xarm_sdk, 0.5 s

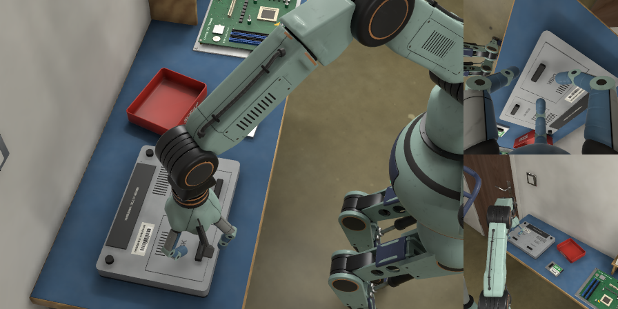R 393 403 82, -1 -1 -100, 100 6 -1, 61, tips 0 -47 147, 30 17 137, -30 17 137. Base. Camera 182 904 1052, 17 -58 -80, -96 -27 0
arm.set_servo_cartesian([393.1, 403.3, 81.9, -179.6, 0.6, 93.4])
arm.set_gripper_position(364)
arm.move_thumb(0.0, -47.0, 146.5)
arm.move_index(29.7, 16.8, 136.8)
arm.move_middle(-29.7, 16.9, 136.8)
base.move(0.0, 0.0, 0.0)

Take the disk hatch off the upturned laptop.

arm.set_servo_cartesian([393.2, 402.6, 71.6, -179.7, 0.2, 93.5])
arm.set_gripper_position(207)
arm.move_thumb(0.0, -26.2, 132.9)
arm.move_index(21.4, 12.2, 132.3)
arm.move_middle(-21.3, 12.3, 132.3)
